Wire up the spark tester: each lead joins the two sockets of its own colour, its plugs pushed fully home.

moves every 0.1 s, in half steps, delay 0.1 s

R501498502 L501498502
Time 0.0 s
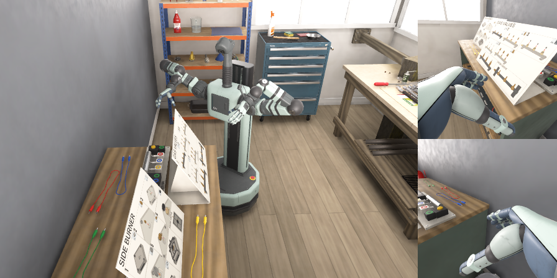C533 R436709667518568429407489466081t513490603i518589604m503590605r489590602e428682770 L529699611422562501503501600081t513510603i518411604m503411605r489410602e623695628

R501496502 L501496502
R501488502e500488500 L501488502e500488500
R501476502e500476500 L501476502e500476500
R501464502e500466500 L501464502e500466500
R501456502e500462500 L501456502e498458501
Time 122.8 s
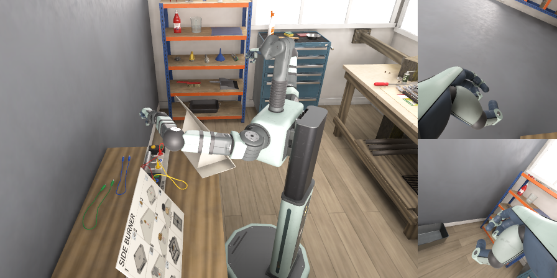C533 R569664729459591497446479582011t515523591i515556592m505537562r491533555e609625644 L414696599449578536534557425010t515477590i515444592m506463562r491466555e465658494

L464524468509480480500
L445532447513472470500
L433532431516466463500
L429532424516462460500
L433534421516462460500e499522492
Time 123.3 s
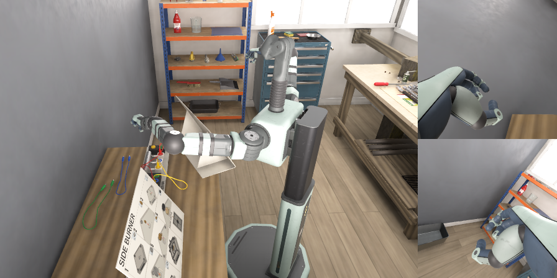C533 R569664730459591497446479582011t515523591i515556592m505537562r491533555e609625644 L404703588460585534560553440010t515477590i515444592m506463562r491466555e465661491

L441542424517464461500
L445556425516464463500
L453570435516462463500
L462582449516462460500
L471582468516462460500
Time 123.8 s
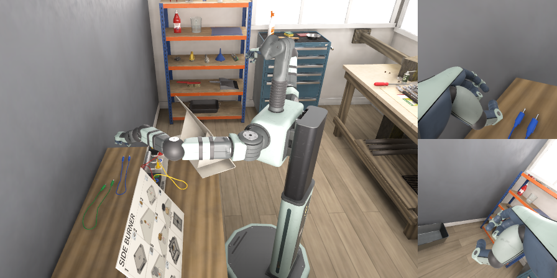C533 R569664729459591497446479582011t515523591i515556592m505537562r491533555e609625644 L388717569480591537591531474010t515477590i515444592m506463562r491466555e465667490

L480570486515464464500
L490556498513470470500
L496538502509478477500
L500520503505488486500
hold
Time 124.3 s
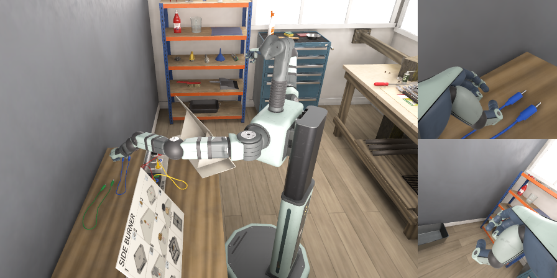C533 R569664730459591497446479582011t515523591i515556592m505537562r491533555e609625644 L384735566496589545600502505010t515477590i515444592m506463562r491466555e465675503

hold
hold
hold
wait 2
L504498498
hold
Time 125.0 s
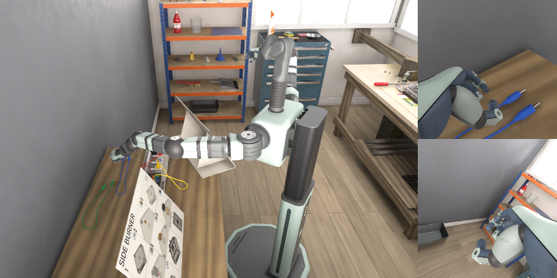C533 R569664730459591497446479582011t515523591i515556592m505537562r491533555e609625644 L384736566497589546600500507010t515477590i515444592m506463562r491466555e465675504

hold
hold
L507516505502494501500
L509532511502488501500
L508536513
L501530508500496500500
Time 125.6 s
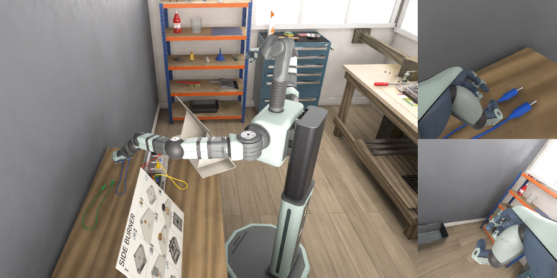C533 R569664729459591497446479582011t515523591i515556592m505537562r491533555e609625644 L385739567495589546599500511010t515477590i515444592m506463562r491466555e465677505

L502524501
L504520498
hold
L502502497
hold
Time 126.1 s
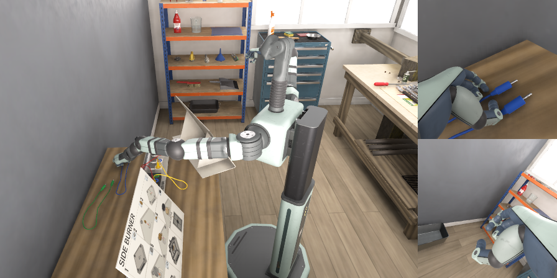C533 R569664729459591497446479582011t515523591i515556592m505537562r491533555e609625644 L385745569494589546599500513010t515477590i515444591m506463562r491466555e466680509

hold
L501502506t500499500i500501500
L499502512t499495500i500505500
L501502513t500495500
L501504508i500505500
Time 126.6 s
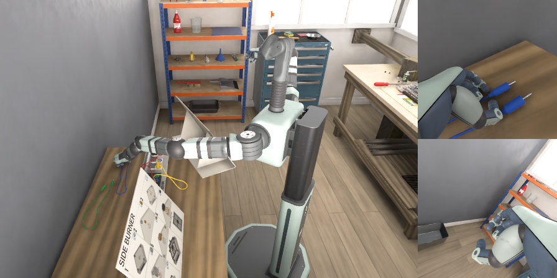C533 R569664729459591497446479582011t515523591i515556592m505537562r491533555e609625644 L385745570494589546599500513009t515476590i515446591m506463562r491466555e466680511

Li500505500
L501502498i501505500
L501496498t500499500i501505500
L503484500t500497501i501505500
L504462498t500501500i500501500
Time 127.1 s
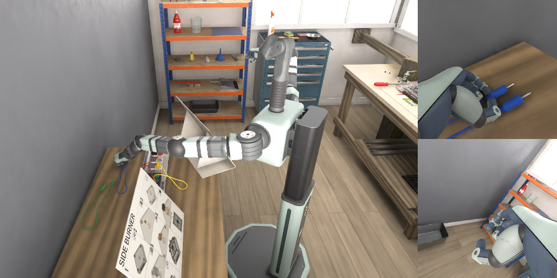C533 R569664729459591497446479582011t515523591i515556592m505537562r491533555e609625644 L384745572494589546599500513001t515472590i516453592m506463562r491466555e467681513

L502440497t500495498i500505497m500500499r500500499
L503426495t501491495i502509494m500500497r500500497e496468485
L503424495t501487494i502511493
L505436493m500500497
L509454494t501487493i502512492m500500497r500500498
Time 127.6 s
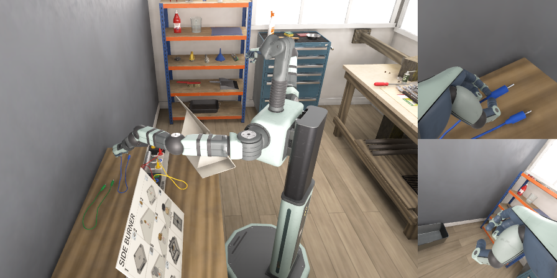C533 R569664729459591497446479582011t515523591i515556592m505537562r491533555e609625644 L385730572494589546599500513001t515472591i516455592m506463560r491466553e465673509

L508476496i502512492r500500498
Lt502487493i502513492m500500497r500500498
Lr500500498
Lm500500498r500499498
L502498497m500500498r500499498
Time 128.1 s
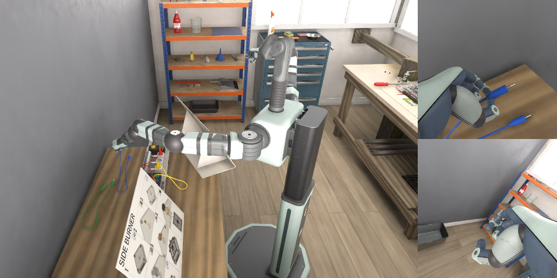C533 R569664729459591497446479582011t515523591i515556592m505537562r491533555e609625644 L386724571494589546599500513000t514470590i516456591m506463555r491466550e465669507

Lr500499498
L502490497498502506500
L504476498491508516500t502488494m500499499r500499499
L507456500485512529500
L513442502480516540500
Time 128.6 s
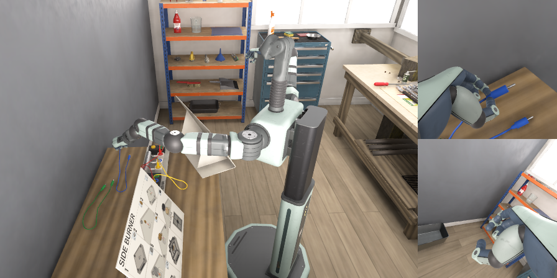C533 R569664730459591497446479582011t515523591i515556592m505537562r491533555e609625644 L386720572488590542599509509000t513470590i516457591m506463553r491464547e465668504

L520434502478518546500
L526434501477518547500
L533438501475518546500e504480463
L540444499476518544500
L549454495478520546500
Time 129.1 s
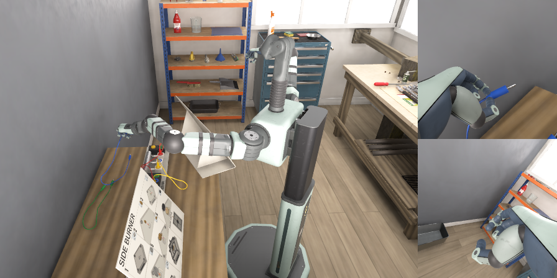C533 R569664729459591497446479582011t515523591i515556592m505537562r491533555e609625644 L391703572456586527586549486000t513470590i516457591m506462553r491464547e465661494

L558466490478520546500
L566480485476518544500
L569492485475518543500t503487493i503512492
L570500483471522541500
L568506479466524535500
